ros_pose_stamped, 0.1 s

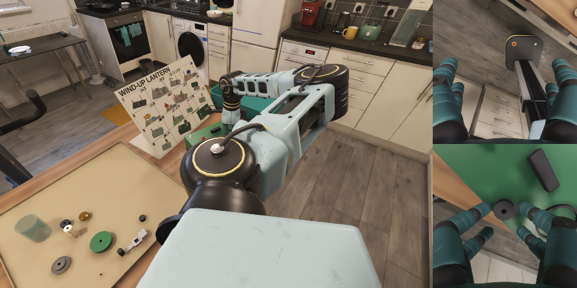R 80 -680 97, 0 0 -100, 6 -100 0, 32, tips 19 -24 131, 19 24 131, -19 24 131, -19 -24 131. L 328 226 344, 0 0 -100, 0 -100 0, 112, tips 19 66 131, 19 -66 131, -19 -66 131, -19 66 131. Base. Head -83 44. Camera 61 -83 624, 9 -71 -69, -99 -12 0
right_pose: {position: {x: 0.0801, y: -0.6797, z: 0.0971}, orientation: {x: 1.000, y: 0.028, z: 0.000, w: 0.000}}
right_gripper: {position: 0.0319}
right_thumb: {thumb_x: 0.0189, thumb_y: -0.0244, thumb_z: 0.1307}
right_index: {index_x: 0.0186, index_y: 0.0237, index_z: 0.1312}
right_middle: {middle_x: -0.0186, middle_y: 0.0238, middle_z: 0.1310}
right_ring: {ring_x: -0.0186, ring_y: -0.0239, ring_z: 0.1309}
left_pose: {position: {x: 0.3280, y: 0.2264, z: 0.3443}, orientation: {x: -1.000, y: 0.000, z: 0.000, w: 0.000}}
left_gripper: {position: 0.1117}
left_thumb: {thumb_x: 0.0186, thumb_y: 0.0661, thumb_z: 0.1310}
left_index: {index_x: 0.0186, index_y: -0.0661, index_z: 0.1310}
left_middle: {middle_x: -0.0186, middle_y: -0.0661, middle_z: 0.1310}
left_ring: {ring_x: -0.0186, ring_y: 0.0661, ring_z: 0.1310}
base: {forward: 0.0000, left: 0.0000, turn_left: 0.000}
head: {pan: -1.450, tilt: 0.767}

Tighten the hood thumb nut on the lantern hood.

right_pose: {position: {x: 0.0784, y: -0.6866, z: 0.0973}, orientation: {x: 0.977, y: 0.215, z: 0.000, w: 0.000}}
right_gripper: {position: 0.0317}
right_thumb: {thumb_x: 0.0189, thumb_y: -0.0242, thumb_z: 0.1307}
right_index: {index_x: 0.0186, index_y: 0.0244, index_z: 0.1304}
right_middle: {middle_x: -0.0186, middle_y: 0.0240, middle_z: 0.1310}
right_ring: {ring_x: -0.0186, ring_y: -0.0238, ring_z: 0.1307}
left_pose: {position: {x: 0.3282, y: 0.2264, z: 0.3445}, orientation: {x: -1.000, y: 0.000, z: 0.000, w: 0.000}}
head: {pan: -1.448, tilt: 0.766}
